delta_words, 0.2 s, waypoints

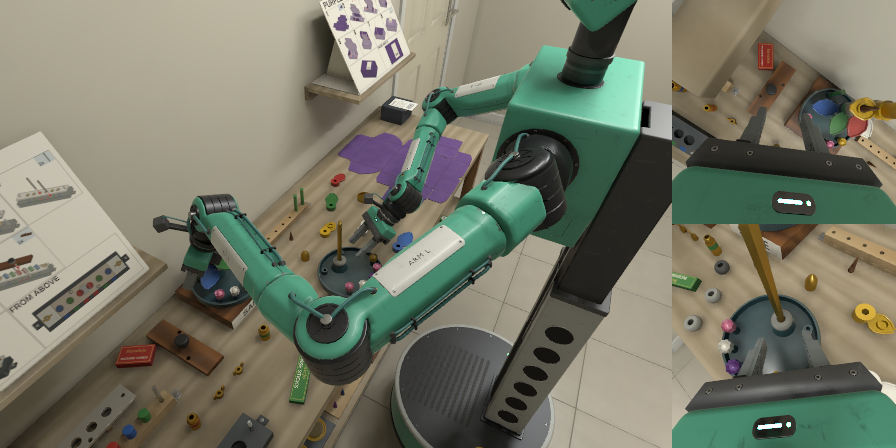R 61 898 881, -65 73 -22, -32 0 95, 53. L -322 719 620, -42 91 3, 8 0 100, 51. Base. Camera 975, 0 67 74, 100 0 0

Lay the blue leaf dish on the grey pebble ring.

R right 50 away 20 tipaway 1 ccw 2 tipright 3 L left 1 cw 1 B500501500
